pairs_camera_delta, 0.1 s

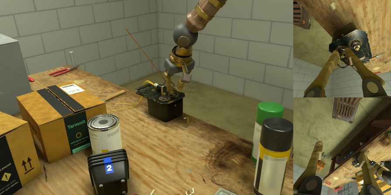R 372 -374 966, 6 90 42, -37 41 -83, 100. L 96 -31 918, -8 71 70, -92 22 -33, 15. Camera 468, -6 -91 -42

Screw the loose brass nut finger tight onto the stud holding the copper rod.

R: position x=+0 y=+0 z=+1 rotation rx=-0.1 ry=+0.0 rz=+0.1 | L: position x=+3 y=-2 z=+3 rotation rx=-2.2 ry=-30.5 rz=-13.7
